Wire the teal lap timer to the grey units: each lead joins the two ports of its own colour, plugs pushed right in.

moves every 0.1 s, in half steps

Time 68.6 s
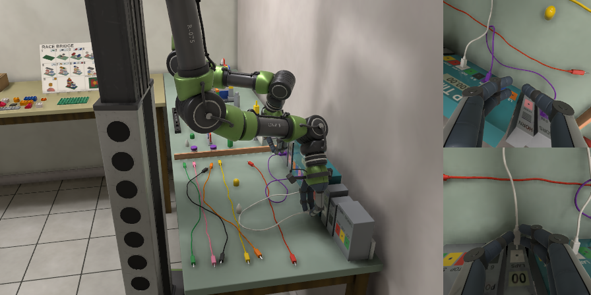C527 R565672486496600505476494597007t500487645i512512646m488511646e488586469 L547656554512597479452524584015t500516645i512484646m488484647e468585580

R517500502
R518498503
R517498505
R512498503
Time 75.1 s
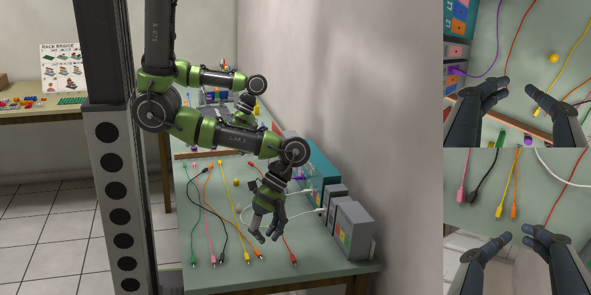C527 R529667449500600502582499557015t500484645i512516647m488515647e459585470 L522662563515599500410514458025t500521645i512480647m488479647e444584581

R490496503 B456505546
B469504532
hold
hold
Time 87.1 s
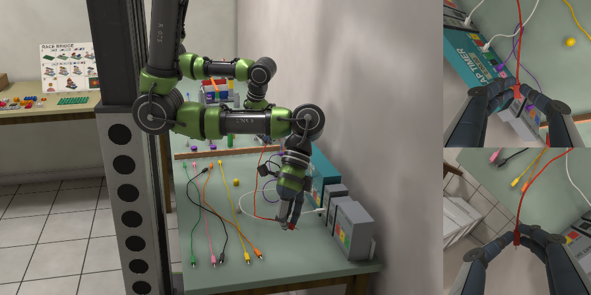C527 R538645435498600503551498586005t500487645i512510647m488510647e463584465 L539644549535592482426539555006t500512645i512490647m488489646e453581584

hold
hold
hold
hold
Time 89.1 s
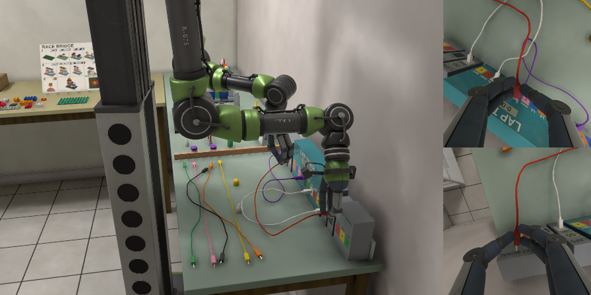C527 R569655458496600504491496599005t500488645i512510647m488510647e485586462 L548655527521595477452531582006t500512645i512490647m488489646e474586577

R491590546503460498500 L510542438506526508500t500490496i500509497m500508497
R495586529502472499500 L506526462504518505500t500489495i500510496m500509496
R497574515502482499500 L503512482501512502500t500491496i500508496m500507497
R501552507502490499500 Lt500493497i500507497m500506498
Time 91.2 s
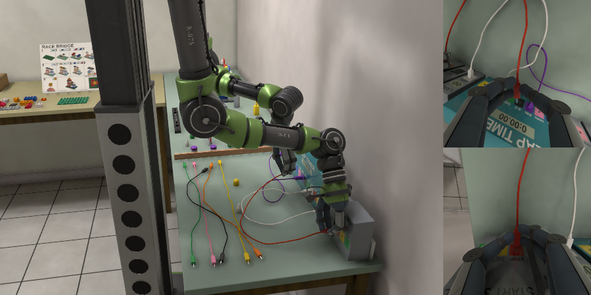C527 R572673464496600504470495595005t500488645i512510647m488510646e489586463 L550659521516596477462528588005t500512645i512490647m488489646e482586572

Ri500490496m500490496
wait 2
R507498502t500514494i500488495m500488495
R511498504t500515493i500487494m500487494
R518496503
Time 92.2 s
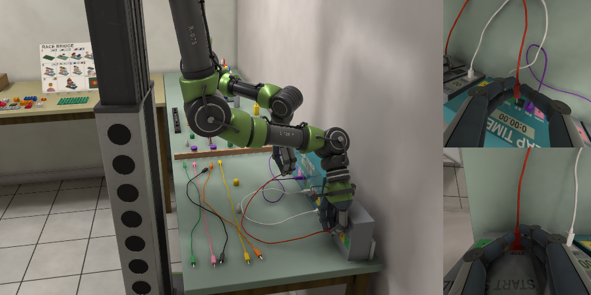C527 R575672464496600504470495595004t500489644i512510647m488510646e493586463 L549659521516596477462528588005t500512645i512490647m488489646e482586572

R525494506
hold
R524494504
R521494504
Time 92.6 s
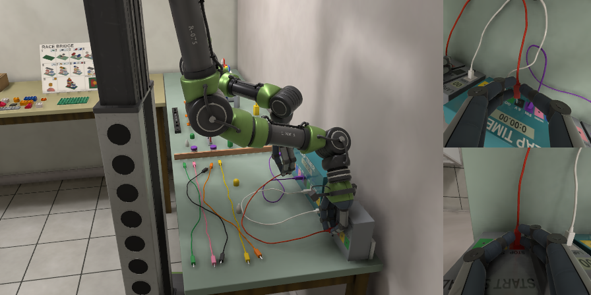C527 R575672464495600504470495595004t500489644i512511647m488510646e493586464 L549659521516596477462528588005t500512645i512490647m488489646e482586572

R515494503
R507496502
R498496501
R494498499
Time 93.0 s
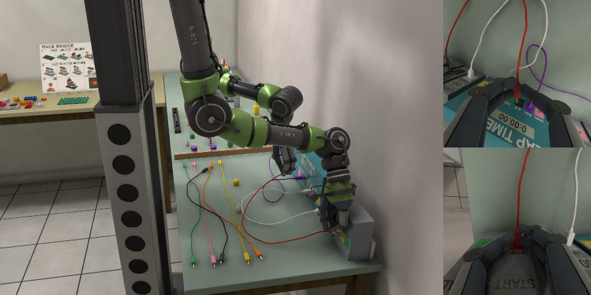C527 R575672464496600504470495595004t500489644i512510647m488510646e492586463 L550659521516596477461528588005t500512645i512490647m488489646e482586572

R493498501
R493498501
R493498501
Rt500510496i500490496m500490496
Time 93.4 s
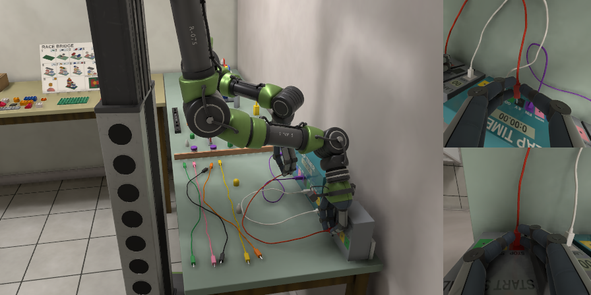C527 R574672464497600504470495595004t500489644i512510647m488510646e491586463 L550659521516596477461527588005t500512645i512490647m488489646e482586572

Rt500511496i500489496m500489496
Rt500513494i500488495m500488495
Rt500515493i500487494m500487494
R494496499t500513494i500489495m500488495 L499494498
R494492499t500506497i500495497m500495497 L502484496502502499500
R494482499t500498500i500503499m500503499 L505464491499506496500
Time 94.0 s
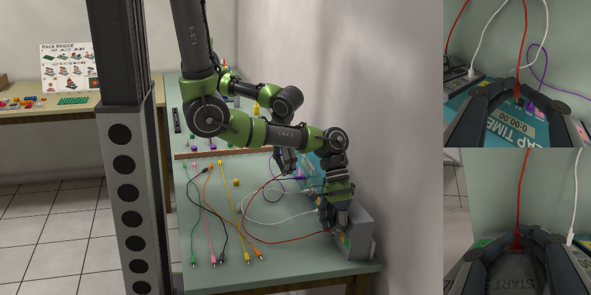C527 R574672464497600504470495595005t500488645i512510646m488510647e491586463 L550659521516596477462527588005t500512645i512490647m488489646e482586572

R493468498t500495501i500506500m500505500 L509440483496510488500
R491460489503508500500i500507501m500505500 L514418473493514478500
R482460474504522499500i500504501 L521404463490518472500
R475466459509534498500 L533418448494520474500
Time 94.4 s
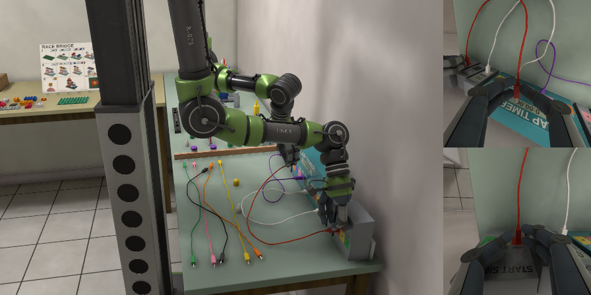C527 R573667463497600505472494596014t500484645i512515646m488515646e488586462 L552649518522594474469532590005t500512645i512490647m488489646e480586573

R470474450509540498500 L543452429502520483500
R469480445509542498500 L543500429510518497500
R466484445509542498500 L533542448517516509500
R466484445509544498500 L517570473524514517500
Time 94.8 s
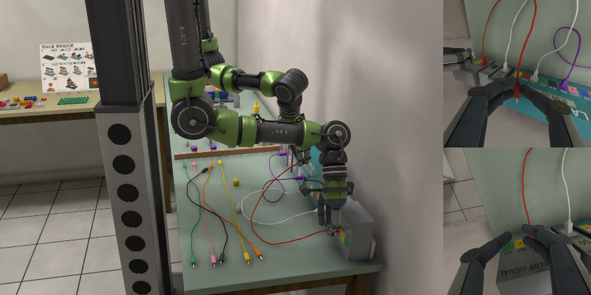C527 R568663454500599511496489599015t500483645i512515647m488516646e483586461 L560644506525593474482531593005t500512645i512490647m488489646e488586566

R465482446510544497500 L505580491527514522500t500492497i500508497m500507497
R463482448510544500500 L500582497530512525500t500490497m500508497
R466482448510542500500 L500578500531510526500t500489495i500509496m500509496
R466482448509542498500 L502572499534510527500t500489496
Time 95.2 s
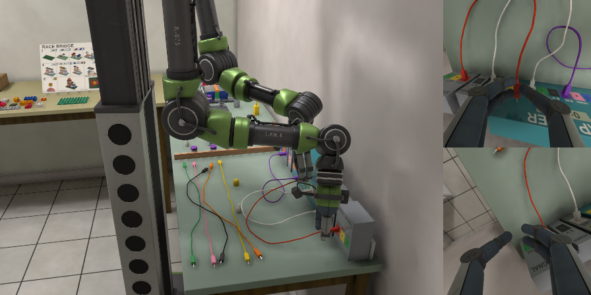C527 R563660445505599517521483596015t500483646i512515647m488516646e479586461 L560657505511599488486513598005t500512645i512490647m488489646e498584555

R468484447509542498500 L500564497534508527500
R468484451509540498500 L500556497530508522500m500509497
R473486457507534499500 L499550498521508514500
R478488469504526499500 L497544502513506507500
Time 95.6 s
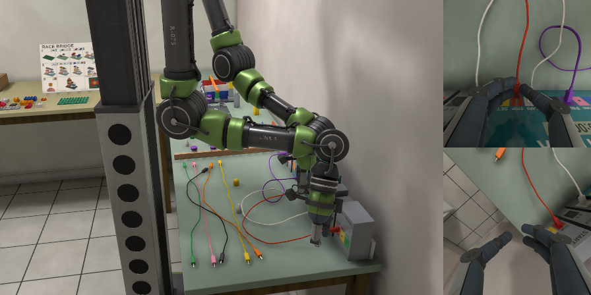C527 R558658437510597520542478588015t500483646i512515647m488516646e477586462 L561668505497600505491494599005t500511645i512490647m488489646e510577542

R484490480503518500500 L497532502
R488494489502512499500 L497520502503504500500t500491496i500508497m500508497
L497510502500502500500t500493497i500507497m500506497
R497498500500502500500
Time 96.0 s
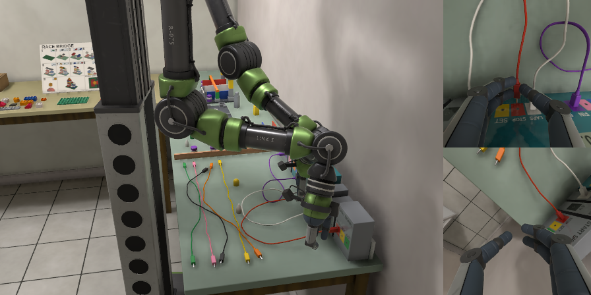C527 R557657434512597521549476584015t500483646i512515647m488516646e477586463 L560672505496600508493491599005t500512645i512490647m488489647e513574537

hold
hold
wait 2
R497498502
hold
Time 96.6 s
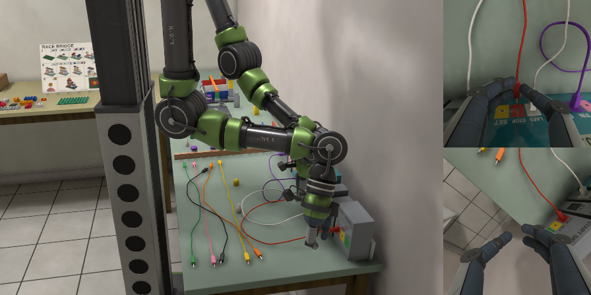C527 R556657434512597521549476584015t500483646i512515647m488516646e477586463 L560673505496600508493492599005t500512645i512490647m488489646e513574538

hold
R498498504 L504498502
L509498505501500502500
L515496506
L519496508500498503500
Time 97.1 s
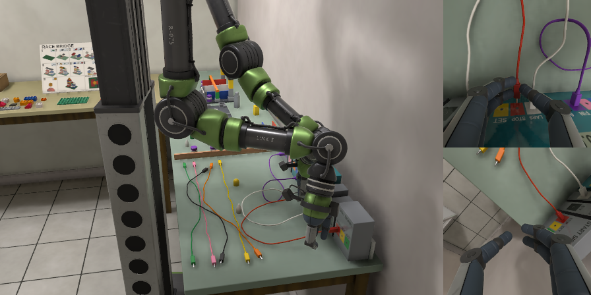C527 R556657434512597521549476584015t500483646i512515647m488516646e477586463 L562673506495600509493491599005t500512645i512490647m488489646e515573537

R498498501 L519496505
L517498505
L514498504
L511498504
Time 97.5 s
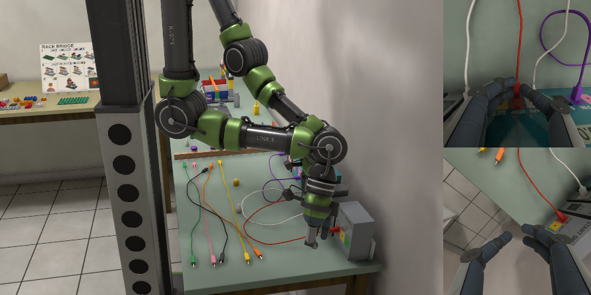C527 R556657434512597521549476584015t500483646i512515647m488516646e477586463 L565672506494599508492491599005t500512645i512490647m488489646e518571535

hold
Lt500492497i500508497m500508498
Lt500491496i500509496m500508497
Lt500490496i500510496m500509497
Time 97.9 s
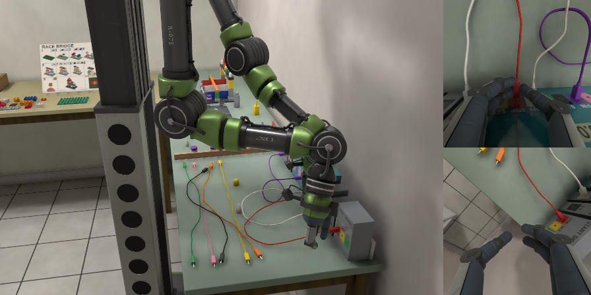C527 R556657434512597521549476584015t500483646i512515647m488516646e477586463 L565672506494599508492491599005t500512645i512490647m488489646e519571535

hold
hold
L507498502t500486494i500513495m500512495
L511498504t500486493i500513494
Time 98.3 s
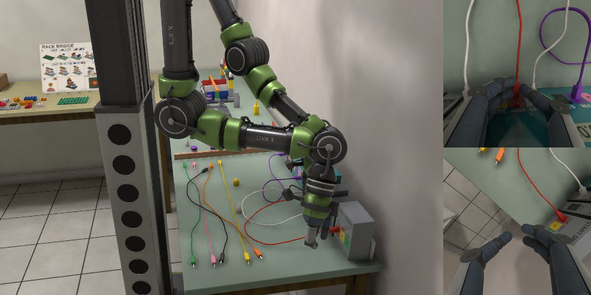C527 R556657434512597521549476584015t500483646i512515647m488516646e477586463 L566672506494599508492491599005t500511644i512490647m488489646e519571535

L518496503t500486493m500513494
L521496504
L527494504
L531494506
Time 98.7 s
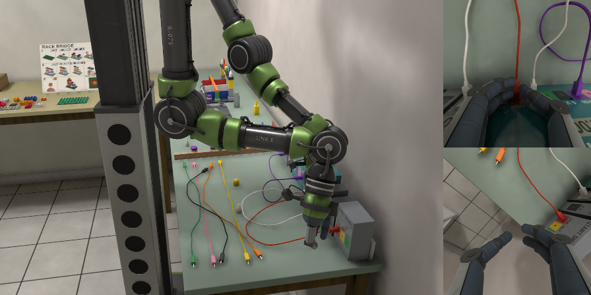C527 R556656434512597521549476584015t500483646i512515647m488516646e477586463 L567672506494599509493491599004t500510644i512490647m488489646e521569534

L528494506
L529494505
hold
L527494504
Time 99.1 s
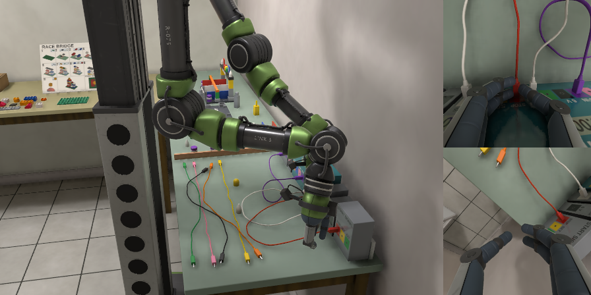C527 R555656434512597521549476584015t500483646i512515647m488516646e477586463 L568672507495599509494491599004t500510644i512489647m488488646e522568533

L524494504
L518494503
L510496502
L503496500
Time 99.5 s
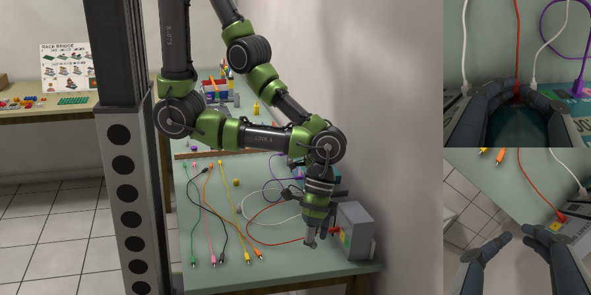C527 R556656434512597521549476584015t500483646i512515647m488516646e477586463 L567672507496600509494491599004t500510644i512489647m488488646e521569534

L498496501
L496498501
L496498501
hold
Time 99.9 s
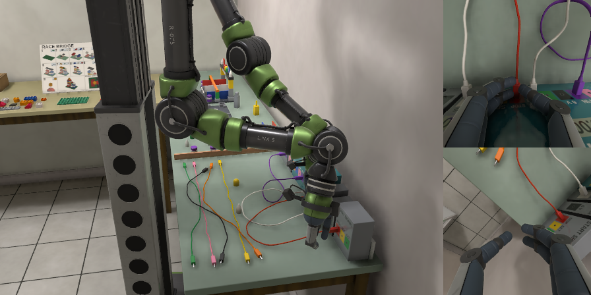C527 R557657434512597521549476584015t500483646i512515647m488516646e477586463 L567672506495600509493491599004t500510644i512490646m488489646e520570535

hold
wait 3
L496496501
L494496502
hold
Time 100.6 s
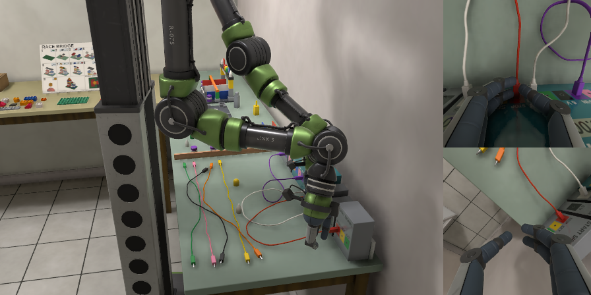C527 R557657434512597521549476584015t500483646i512515647m488516646e477586463 L567672506495600508492491599004t500511644i512490646m488489646e520570535

hold
hold
R494498499500502500500t500496500i500505500m500504500 L494492502m500513495
R490500498498504501500t500495500 L494486502t500491496i500509496m500509496
R485502491498510501500m500504500 L494472502t500499500i500501499m500502499
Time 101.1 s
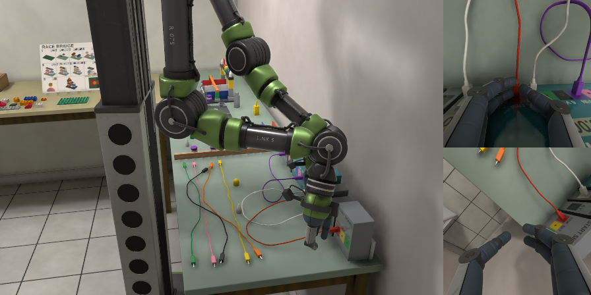C527 R556657433512597521550476583021t500480646i512518647m488518646e477586463 L567672506495600508492491599004t500510644i512490646m488488647e519571535

R480504488497514502500 L491460505497496500500t500505501i500495500m500497499
R476506483497520505500 L478462515492486493500t500508502i500491502m500496500
R472508481495524507500 L466474525486476488500t500507502
R473510478495526507500 L455488531480470485500t500503501
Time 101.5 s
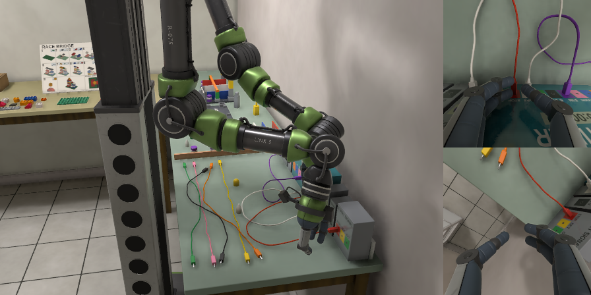C527 R553658431511598518557478579025t500478646i512520647m488520646e476586463 L565667507496600506488494599012t500515645i512486646m488486646e511577543

R468510477495526507500 L452496533476468483500i500499500
R468510477495526507500 L446498535476464483500
R468510477495526507500 L442500536478462485500
R470510475495526507500 L438500537480458488500
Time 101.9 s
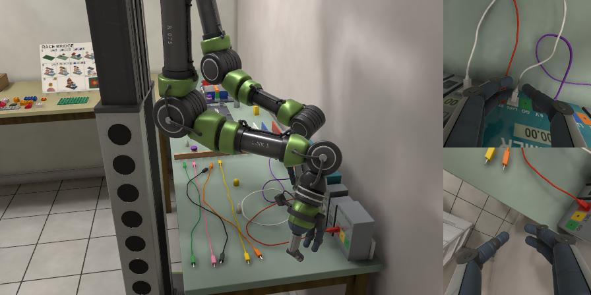C527 R548660426510599514571483569025t500478646i512520647m488521646e476586464 L556666513507599492467510594015t500516646i512485647m488485646e498584557

R471508477495526507500 L436500538483458491500
R470508475495526507500 L434500540485456494500
R471510477493524508500 L434500540486454498500
R470510475493524508500 L433500541488454502500
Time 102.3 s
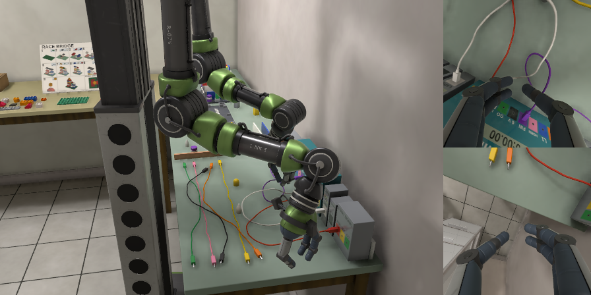C527 R543662422508599510581488558025t500478646i512520647m488521646e477586464 L546666518515598486446520582015t500516646i512485647m488485646e486586568

R471510477495526507500 L433500541490452503500
R468510477495526507500 L431500542493454503500
R470510475494526505500 L433500541495452507500
R470510475494526505500 L432500539496454508500
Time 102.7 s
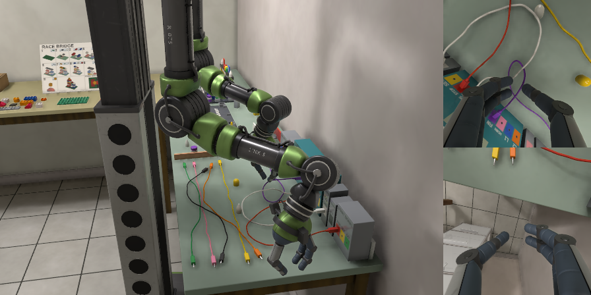C527 R539663418506600505588493546025t500478646i512520647m488521646e478586463 L535666525517597485426522563015t500516646i512485647m488485646e476586577

R470510475495526507500 L433500538499454511500
R470510475495526507500 L433500538499454511500
R471508477495524507500 L438500537502456512500
R475508479495522507500 L445500534502462512500
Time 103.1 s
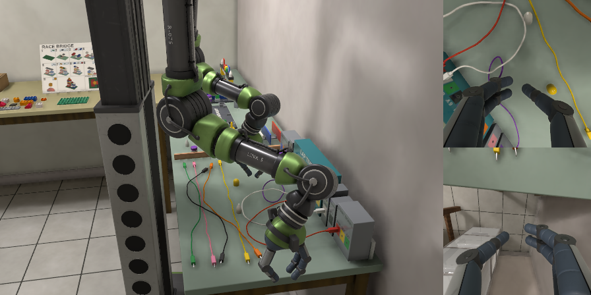C527 R534665414503600502594497533025t500478646i512520647m488521646e479586463 L524666531514598489411518541015t500516646i512485647m488485646e468585583

R479506483497518505500 L454500526503468510500
R484504487497514502500 L467500519503476507500
R488502492498508501500 L477500513502484506500
R492502496498504501500
